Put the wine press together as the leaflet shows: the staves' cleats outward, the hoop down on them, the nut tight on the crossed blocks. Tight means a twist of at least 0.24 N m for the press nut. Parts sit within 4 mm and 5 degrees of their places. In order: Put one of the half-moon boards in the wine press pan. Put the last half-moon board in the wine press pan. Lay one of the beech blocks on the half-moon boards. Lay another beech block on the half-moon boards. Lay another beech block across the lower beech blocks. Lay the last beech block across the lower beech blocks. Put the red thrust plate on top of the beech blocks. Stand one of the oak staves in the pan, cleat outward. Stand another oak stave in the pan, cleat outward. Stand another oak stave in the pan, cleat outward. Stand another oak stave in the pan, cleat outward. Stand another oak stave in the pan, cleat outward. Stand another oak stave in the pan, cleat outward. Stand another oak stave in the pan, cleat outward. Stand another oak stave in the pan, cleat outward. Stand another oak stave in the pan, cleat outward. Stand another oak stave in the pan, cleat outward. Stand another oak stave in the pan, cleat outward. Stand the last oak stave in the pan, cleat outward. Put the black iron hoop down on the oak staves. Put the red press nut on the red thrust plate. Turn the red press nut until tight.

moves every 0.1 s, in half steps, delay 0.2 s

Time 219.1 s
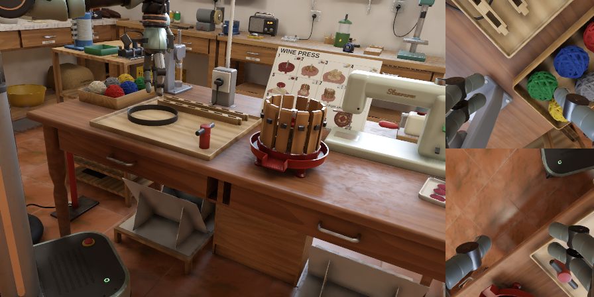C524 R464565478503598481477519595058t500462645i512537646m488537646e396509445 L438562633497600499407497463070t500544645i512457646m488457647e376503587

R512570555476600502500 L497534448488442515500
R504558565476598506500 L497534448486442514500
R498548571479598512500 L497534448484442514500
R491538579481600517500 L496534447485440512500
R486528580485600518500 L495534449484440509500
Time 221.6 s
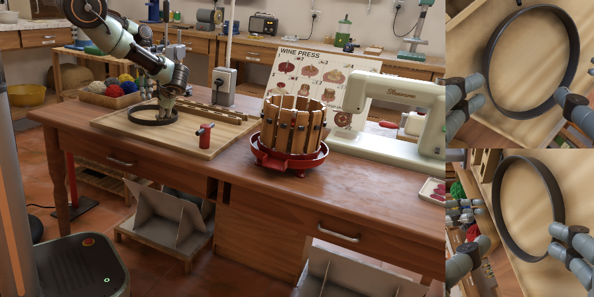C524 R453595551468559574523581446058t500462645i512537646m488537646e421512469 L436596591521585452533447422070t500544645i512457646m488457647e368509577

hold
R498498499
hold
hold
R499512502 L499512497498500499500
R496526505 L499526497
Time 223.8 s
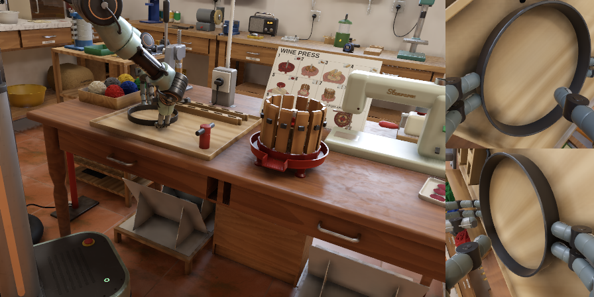C524 R452603555469560573524580444061t500462645i512540647m488541647e427510476 L438603588520585452533448421074t500544645i512453647m488453646e373507578

R493474508t500501500i500499500m500499500 L501478492t500499500i500501500m500501500
R496458505t500504500i500494500m500494500 L501462492t500496499i500506500m500507500
R510444502504498501500 L512446490
R526434499504496501500 L524436487498498499500
R544426503504492501500 L539428486498492499500t500498500
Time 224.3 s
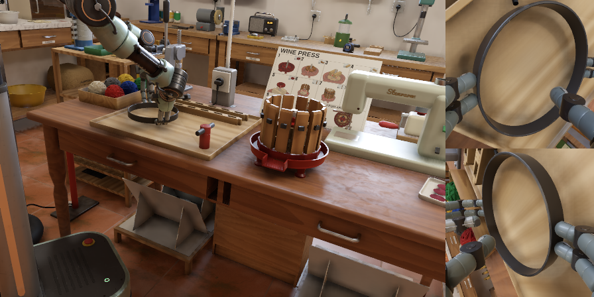C524 R452597555468560574524580445059t500467645i512543647m488544647e422512473 L438598588520585452534448422072t500539645i512449646m488450646e369509575

R554418509504490501500t500501499 L548420490498488499500m500507501
R555408518504488501500t500500499 L546410497496488499500
R542404524501486503500 L533406503496488499500
R532400529502486501500 L523402508496486499500
R525400530504486501500 L516402508496486499500
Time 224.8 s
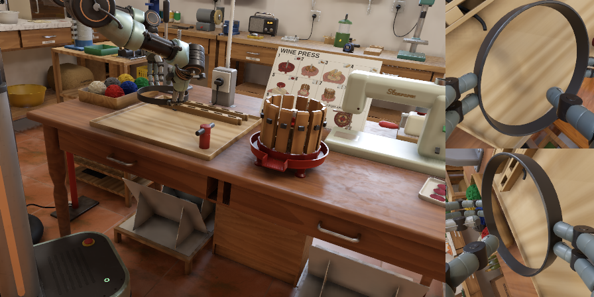C524 R465577556462560571528580447056t500470645i512542647m488543647e427511472 L448578587524585454540448425068t500536645i512450646m488451646e369510571

R520408526504488501500 L514412507499490497500
R518422521504492501500 L517426506499494497500
R514446516 L518448502
R509468512 L515468501496498499500
R504482508 L510484497
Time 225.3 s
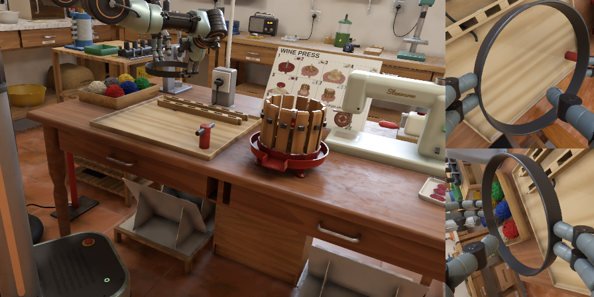C524 R472555562456560567533580450056t500469644i512542647m488543647e433509477 L453556591529585457546448429068t500536645i512450646m488451646e370509572

hold
hold
hold
hold
hold
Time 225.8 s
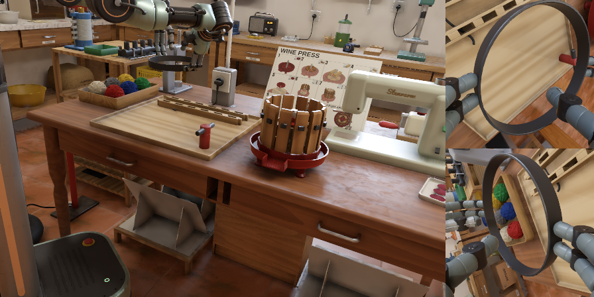C524 R474553562456560567533580450056t500469644i512542647m488543647e434509478 L454554592529585456547447429068t500536645i512450646m488450646e370509573

L502496494 B504496494
B511489481
B519481466
B526474454
B533466443
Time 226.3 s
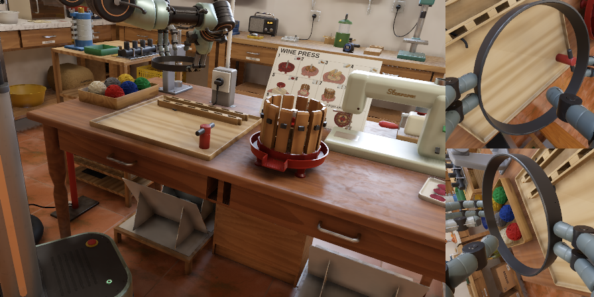C524 R481552556460560569531580448056t500469644i512542647m488543647e439509473 L463554587527585454543447427068t500536645i512450646m488450646e380509572

B537461434
B539457428
B540457426
B539458427
B538459430
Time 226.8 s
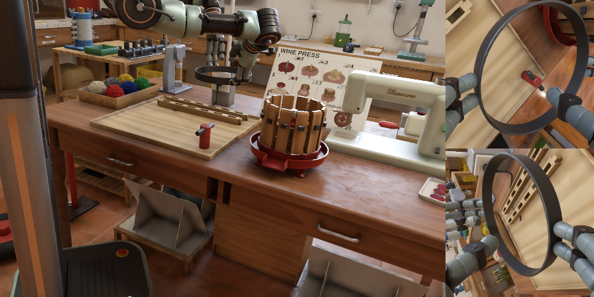C524 R521553518477560577517580443056t500469644i512542647m488543647e458509449 L511554552515585449524447419068t500536645i512450646m488450646e425509559

B534463438
B529470448
B522478460
R489492513 B515485473
B506494489
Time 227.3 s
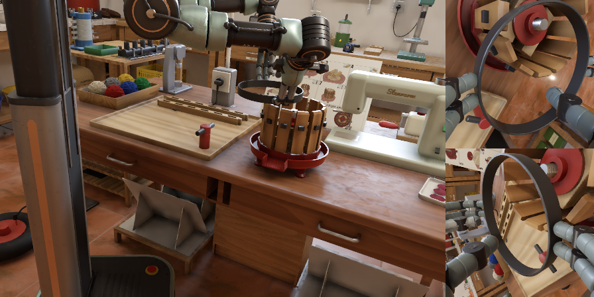C524 R545553478494559580504580441056t500469644i512542647m488543647e468509424 L543554513503585448506448415068t500536645i512450646m488450646e460509538

hold
hold
hold
hold
hold
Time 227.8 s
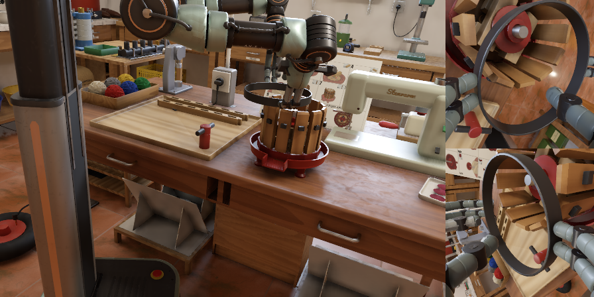C524 R545552476496560580504580440056t500469644i512542647m488543647e469509422 L543554511503585447504447415068t500536645i512450646m488450646e462509537

hold
hold
hold
hold
R513492511 L515492499
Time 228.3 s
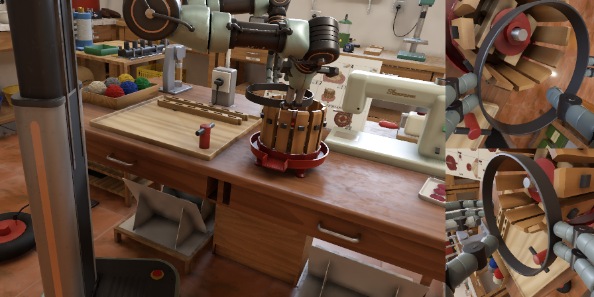C524 R546553475496560580503580440056t500469644i512542647m488543647e469509422 L544554510503585447505447415068t500536645i512450646m488450646e463509536

R533490514 L535490502
R551492518 L553492506
R556496520 L557496508
R543498517 L543500505
R524498515 L525502501
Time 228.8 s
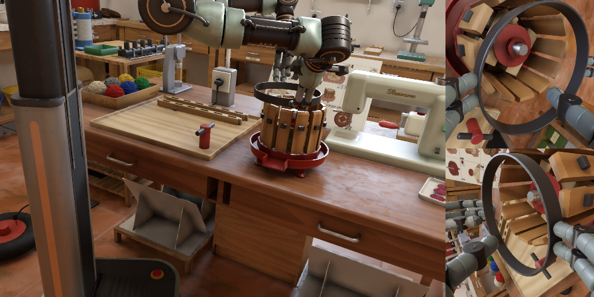C524 R556552477496560580503580441056t500469644i512542647m488543647e479505423 L554553512502585447505447415068t500536645i512450646m488450646e472505538

R507498511 L510498497
hold
hold
hold
R498496506
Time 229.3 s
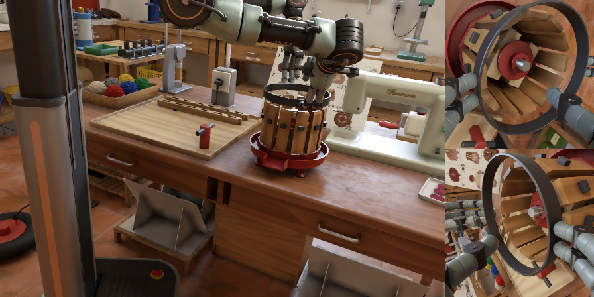C524 R559553478496560580503580440056t500469644i512542647m488543647e483502423 L557554513503585447505447415068t500536645i512450646m488450646e476503539

R499500504504500501500 L501500492
R499506502 L500504487499500502500
R500508500504500501500 L500508487
R497508501 L500508489500500500500
R496510505504500501500 L499510491
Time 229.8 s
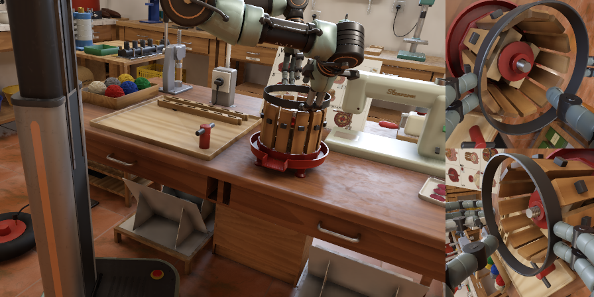C524 R560555477495559580502581441056t500469644i512542647m488543647e485502423 L558556513502585448505448415068t500536645i512450646m488450646e477503538

R495512507 L496514492
R497514508 L498518495
R497520508 L498522495
R495524507 L498526493
R496526505 L496526492
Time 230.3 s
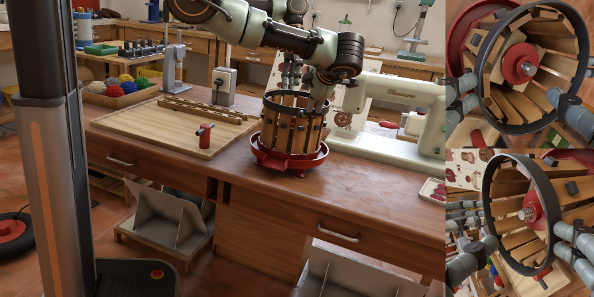C524 R560560477495559581502581441056t500469644i512542647m488543647e487500422 L558561513502586448505448415068t500536645i512450646m488451646e477503538

R496522505 L498524493
R497516508 L498518493
R495508507 L498510493
hold
hold
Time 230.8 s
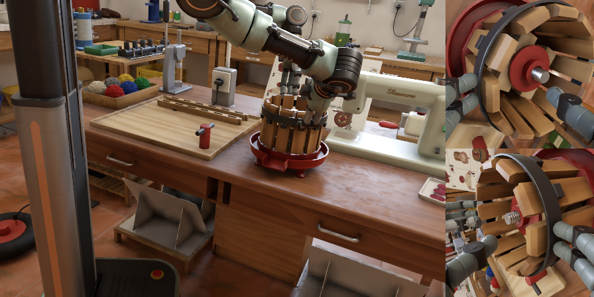C524 R560566477495559581502581441055t500469644i512541647m488542647e490498422 L558567513502586448505448415068t500536645i512451646m488451646e478502538

Li500506501
hold
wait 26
R497498503502500501500t500494501i500494500m500493500 L498498499
R499498497500500500500i500493500m500492500 L497498508
R499496491i500493500m500491500 L496498516
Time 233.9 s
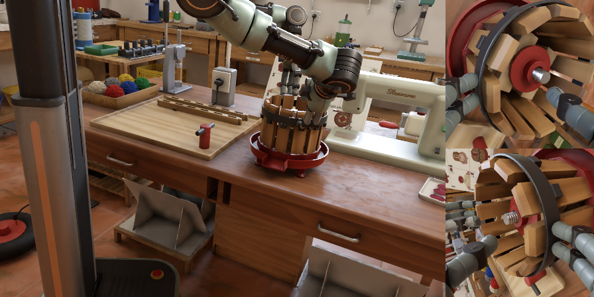C524 R560566477495559581502581441055t500469645i512540647m488541647e490498422 L558567513502586449505449414067t500536645i512452646m488452647e478502538

R499492485i500494500 L496494524t500497500i500507500m500507500
R497486480i500498500m500495500 L496482524t500496500i500506500m500506500
R491482478496498499500i500501500m500501500 L491472518502502501500t500494499i500506499m500507499
R473496469491494497500 L471476515504510499500t500501501i500503500m500503500
R454516458484490492500m500503500 L447488517504520499500t500503501i500505500m500505500
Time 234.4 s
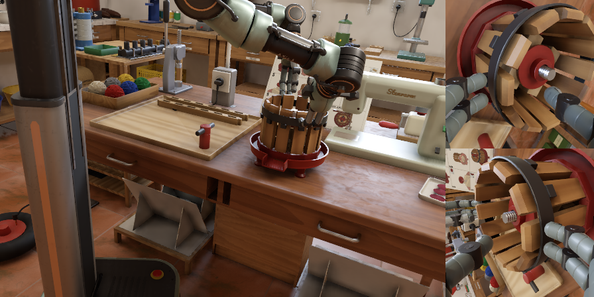C524 R560564473495560580503580440052t500464645i512533647m488532647e488500420 L557564518502585448505448415054t500532645i512460647m488461647e477502541

R432530441474486489500 L425502520511542498500t500499500
R416532425466482488500 L411510523517564495500t500502500i500504500
R407526416464482489500 L405518523519576494500
R406516413461484490500 L402524524520582490500
R404504412461486490500 L400528524519586488500
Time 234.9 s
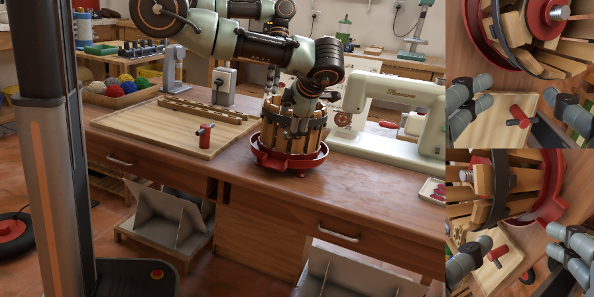C524 R542571456492579561518562423054t500464645i512535647m488535647e468509416 L538565524485591462465459416051t500534645i512465647m488465647e467507541

R402492412460486492500 L398528525518588485500
R403478414460488492500 L399528525515588482500
R403466414460490492500 L397532527514588479500
R406454419460494494500 L399532527508586477500
R410446425462496495500 L401530526506584477500
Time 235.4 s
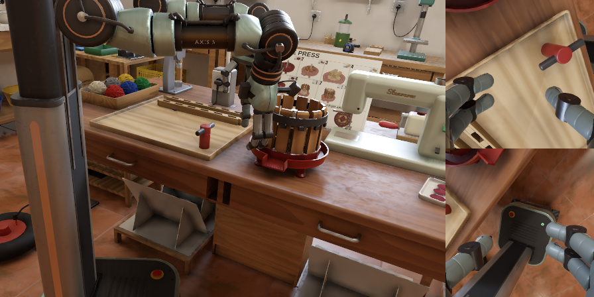C524 R516568432495596528531529409054t500464645i512535647m488535647e440513410 L511573532482598492409480464052t500535645i512466647m488466647e442513533

R414436431466496494500 L403528527504580478500
R422434440470498495500 L415526525500568483500
R435440449474500497500 L427524520498550487500
R450448463478500496500 L441518517497532490500
R465462474484500498500 L457514512498518495500
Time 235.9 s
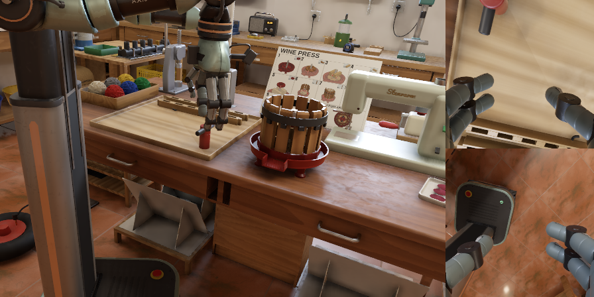C524 R494552414500600499534499406054t500464645i512535647m488535647e417508406 L488581539498600500404498528052t500535645i512466647m488466647e411508536

R480476484491500501500 L474508508
R491488490496500501500 L488504504
hold
hold
hold
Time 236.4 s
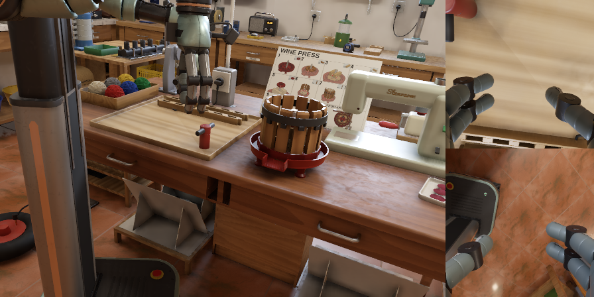C524 R489546410501600490534491406054t500464645i512535647m488535647e411505406 L481583541500600499406500535052t500535645i512466647m488466647e404505540

R499500502 B500499499
B501493489
B501481472
B501469455
B501463446
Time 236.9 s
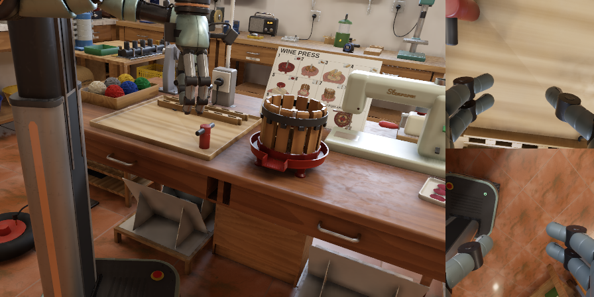C524 R487546406500599490530490405054t500464645i512535647m488535647e410505404 L484583537500600499408501539052t500535645i512466647m488466647e407505537

B501463445
B501469454
L497500508500502500500 B500480470
hold
hold
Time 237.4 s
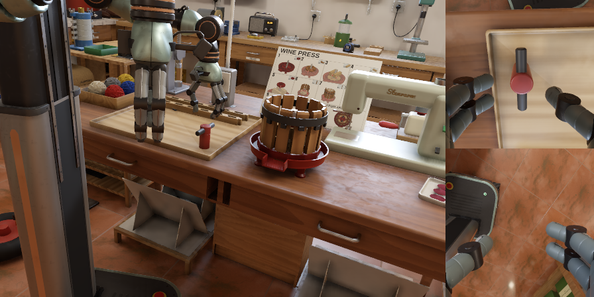C524 R475547375499600492513492401054t500464645i512535647m488535647e398505390 L495582505500600501416500554052t500535645i512466647m488466647e419505521

hold
hold
hold
hold
hold
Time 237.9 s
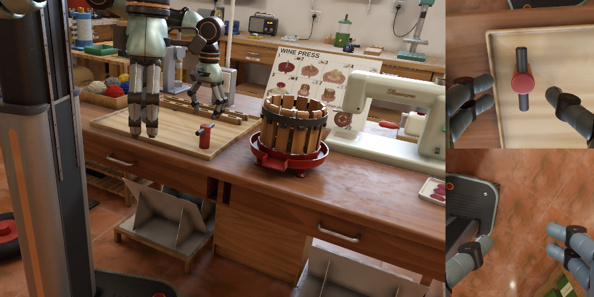C524 R475546378499600490513490401054t500464645i512535647m488535647e398505391 L495583508500600499416500555052t500535645i512466647m488466647e419505522

hold
hold
hold
L499502508500496500500
L499506515500492500500
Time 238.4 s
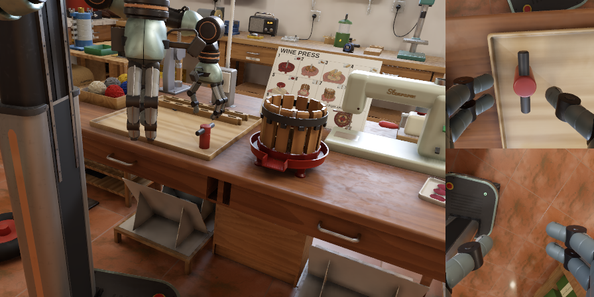C524 R474546378499600490513491401054t500464645i512535647m488535647e398505391 L494583508500600499416500555052t500535645i512466647m488466647e419505522

L500518519500488500500
L501528522500486500500
L501526515500490500500
L499520508500494500500
hold
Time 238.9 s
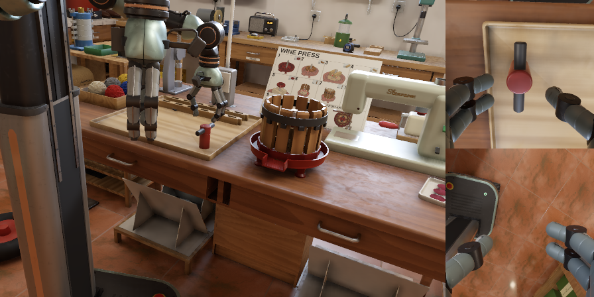C524 R474546377499600491513491401054t500464645i512535647m488535647e398505391 L495588512500600500411500547052t500535645i512466647m488466647e421505526

hold
hold
hold
L500506500t500496500i500504500m500504500
L500514500t500495500i500505500m500505500
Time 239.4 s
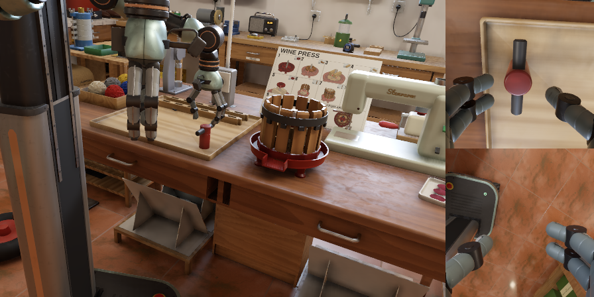C524 R474546377499600491513491401054t500464645i512535647m488535647e398505391 L494589512500600500411500546052t500535645i512466647m488466647e421505526

L499518497i500505500m500505500
L499516497501500498500t500495500i500505500m500505500
L499514497t500495500i500505500m500505500
L499514497t500495500i500505500m500505500
L500512500t500495500i500505500m500505500
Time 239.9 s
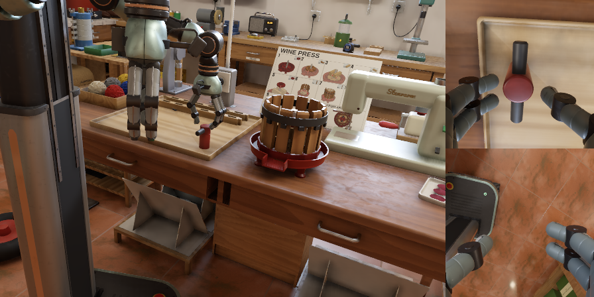C524 R474546377499600491513491401054t500464645i512535647m488535647e398505391 L494594512500600500411500546039t500529645i512472647m488472647e422506525

L499512502t500495500i500505500m500505500
L500512500t500495500i500505500m500505500
L500510500t500495500i500505500m500505500
L500506500t500499500i500501500m500501500
L500504500t500492497i500506498m500506498
